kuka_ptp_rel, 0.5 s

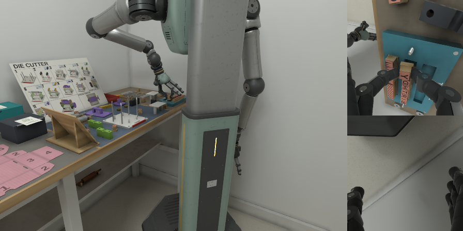R joints -17 10 -2 46 -6 -28 2, 150 -334 434, 1 -5 -100, 99 11 0, 126, tips 0 -75 145, 23 74 147, 0 74 147, -23 74 147. L joints 75 36 -107 118 -51 -14 28, 366 30 873, -6 -37 -93, 70 64 -31, 13, tips 0 16 146, 23 -91 139, 0 -14 147, -23 -87 141. Torso joints 815. Base. Camera -863 419 1207, 89 -31 -34, -32 -95 2

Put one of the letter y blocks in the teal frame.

R: PTP_REL {A1 -0.02, A2 0.00, A3 -0.01, A4 0.05, A5 0.02, A6 -0.03, A7 0.00}
L: PTP_REL {A1 0.30, A2 -2.38, A3 -1.11, A4 1.11, A5 -1.50, A6 -5.93, A7 0.60}
L: GRIP(0.2)
